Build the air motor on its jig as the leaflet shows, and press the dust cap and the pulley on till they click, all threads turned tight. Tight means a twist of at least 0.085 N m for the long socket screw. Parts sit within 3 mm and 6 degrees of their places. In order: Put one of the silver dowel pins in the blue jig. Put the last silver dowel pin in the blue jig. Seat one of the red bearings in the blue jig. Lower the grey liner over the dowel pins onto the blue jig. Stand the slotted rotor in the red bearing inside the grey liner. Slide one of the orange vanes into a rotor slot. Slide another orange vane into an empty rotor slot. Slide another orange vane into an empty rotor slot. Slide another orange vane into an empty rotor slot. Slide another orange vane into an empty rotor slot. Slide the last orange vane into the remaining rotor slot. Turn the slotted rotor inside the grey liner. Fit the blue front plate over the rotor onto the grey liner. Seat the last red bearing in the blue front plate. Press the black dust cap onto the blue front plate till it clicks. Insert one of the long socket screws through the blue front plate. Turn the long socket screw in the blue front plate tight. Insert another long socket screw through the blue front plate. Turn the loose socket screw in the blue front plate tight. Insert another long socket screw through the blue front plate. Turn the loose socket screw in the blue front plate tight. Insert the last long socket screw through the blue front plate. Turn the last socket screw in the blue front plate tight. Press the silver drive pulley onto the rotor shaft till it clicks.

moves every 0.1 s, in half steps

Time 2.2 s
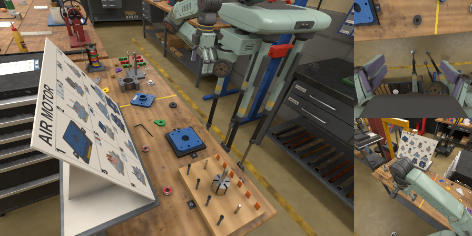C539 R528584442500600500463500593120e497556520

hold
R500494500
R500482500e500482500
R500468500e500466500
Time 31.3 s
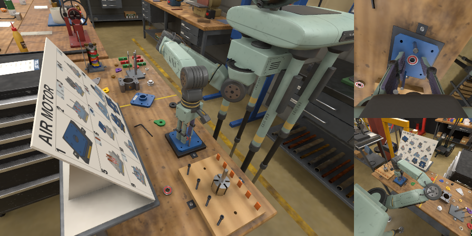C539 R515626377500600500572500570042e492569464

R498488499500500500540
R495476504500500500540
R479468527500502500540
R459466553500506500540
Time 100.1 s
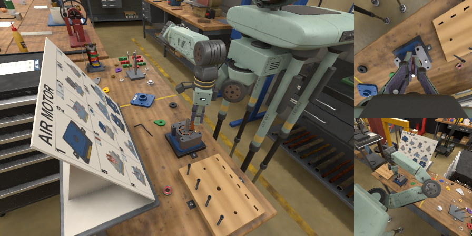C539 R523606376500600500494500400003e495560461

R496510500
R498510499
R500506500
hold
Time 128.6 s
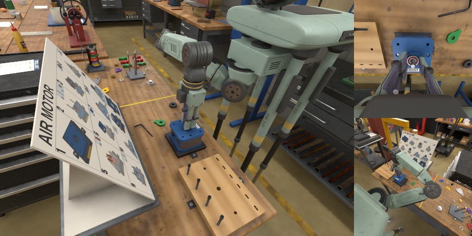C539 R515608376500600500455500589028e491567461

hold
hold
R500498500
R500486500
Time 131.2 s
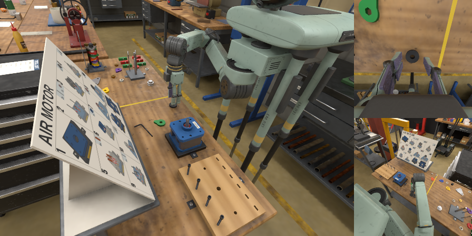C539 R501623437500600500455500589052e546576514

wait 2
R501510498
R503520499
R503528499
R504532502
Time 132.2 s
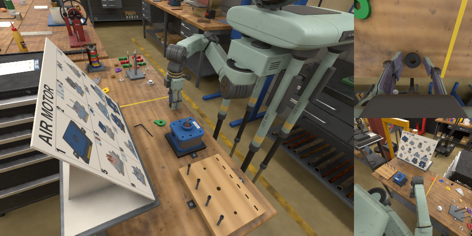C539 R501631437500600500455500589052e546580515

hold
hold
R500500500500500500460
R500500500500500500460
R500500500500500500460
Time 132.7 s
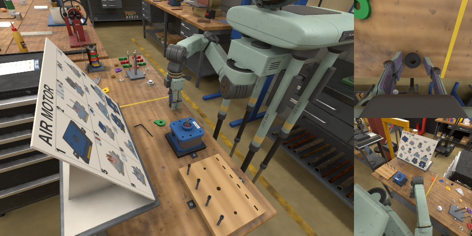C539 R501631437500600500455500589048e546580515

R500500500500500500460
R500500500500500500460
hold
hold
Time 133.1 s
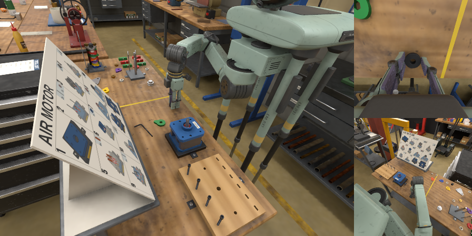C539 R501631437500600500455500589038e546580515

hold
R500494500
R500482500
R501464498
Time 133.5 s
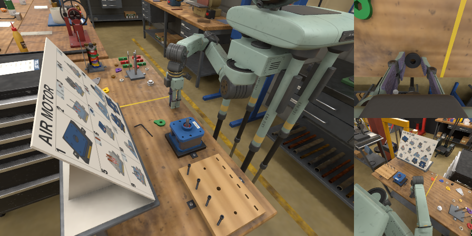C539 R501629437500600500455500589037e546579515

R499450497e501472494
R504442480e488458485
R512440452e466446471
R517440425e447436459
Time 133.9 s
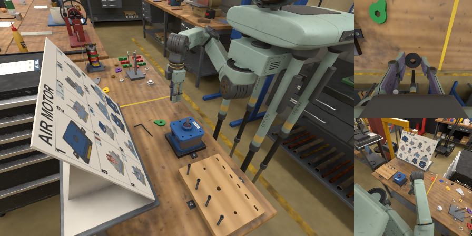C539 R502618432500600500455500589037e543571512

R520448411e435438448
R521454405e415462442
R522454401e399480434
R522456403e399486426
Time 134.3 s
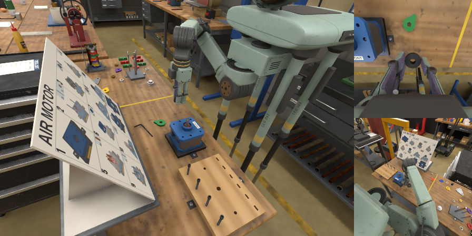C539 R507607413500600501455499589037e526561500

R521456405e404486416
R521456405e419476410
R522456403e425478402
R522458406e430486398
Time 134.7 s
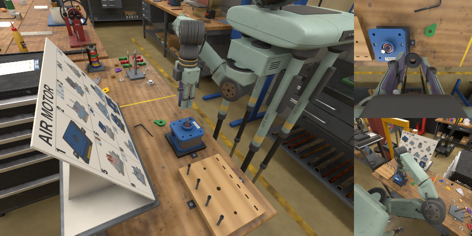C539 R511598393500600501455499589037e508556481

R521460409e441488397
R517480425e456492416
R511512454e463516446
R504532480e468532474
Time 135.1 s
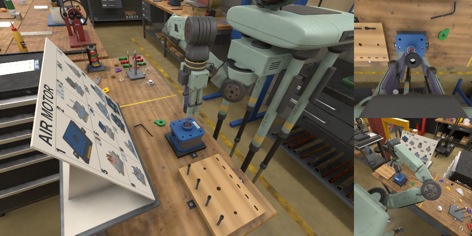C539 R515594377500600501455499589037e498556463

R501530494
R501518498
hold
R499502502
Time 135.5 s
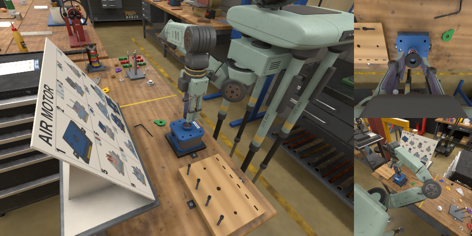C539 R515598376500600500455500589037e495559462

hold
hold
hold
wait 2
R498506499
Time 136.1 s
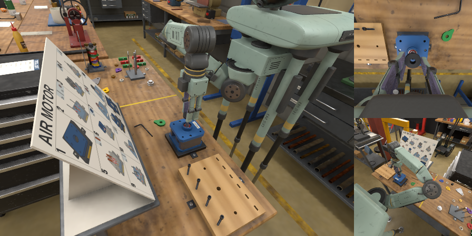C539 R515598377500600500455500589037e496559462

R498512499
R498514499
R500512500
R500508500
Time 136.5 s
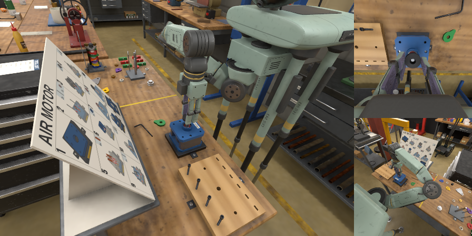C539 R515601377500600500455500589037e495560462

hold
hold
hold
R501510498
R501520498
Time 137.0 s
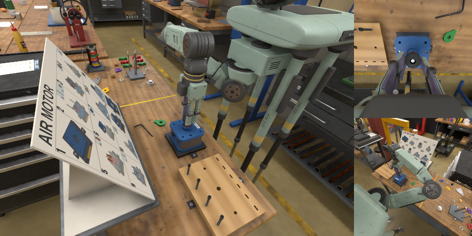C539 R515602376500600500455500589037e495561462

R500526500
R502526501
R502524501
R500522500
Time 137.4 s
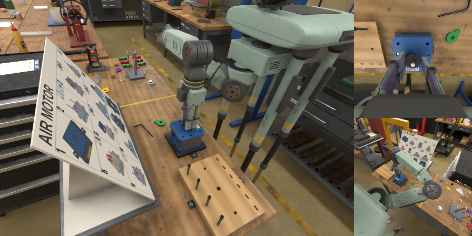C539 R515607377500600500455500589037e494563463

R498518499
R500520500
hold
hold
R500514500
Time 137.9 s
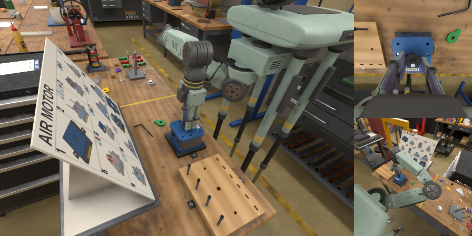C539 R515608376500600500455500589037e494563463

R500506500
R500500500
R500496500
hold
R500494500
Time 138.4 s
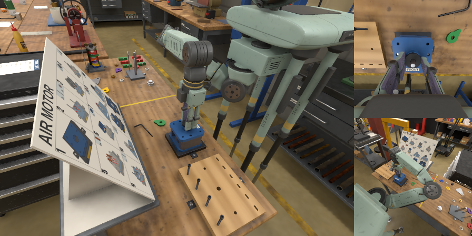C539 R515607377500600500455500589037e494563463

hold
hold
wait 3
R500502500
R500506500
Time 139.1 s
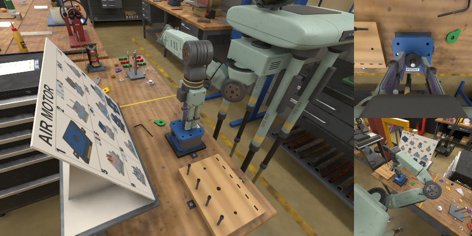C539 R515607376500600500455500589037e494563463

hold
hold
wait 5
R500502500500500500510
R500502500500500500508
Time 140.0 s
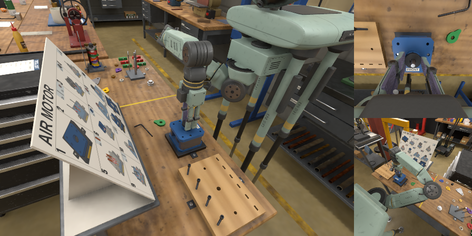C539 R515608376500600500455500589038e494563463

hold
hold
R500492500
R500480500
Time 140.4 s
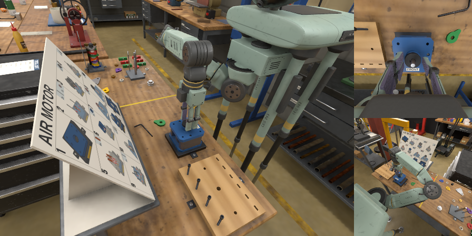C539 R515607376500600500455500589046e494563463

R499460488
R501442469500498500500e506462463
R505452439501496498500
R505490412500494500500e478488405
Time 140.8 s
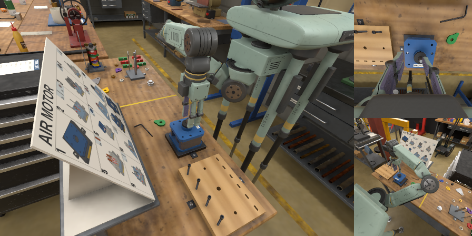C539 R515597368500600500453500588046e494557455

R506520395500494500500e466516385
R506534390500494500500e473518384
R507536395499494502500
R506538397499494502500
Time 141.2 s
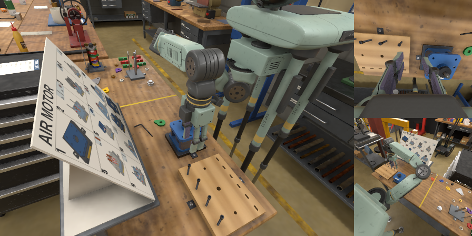C539 R517604346500600501449499586046e489559432

R504544419497494501500
R502554454
R500550482
R500538496
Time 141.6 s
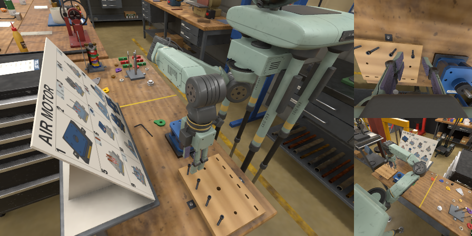C539 R517614337500600500447500585046e488563421

R500522500
hold
hold
hold
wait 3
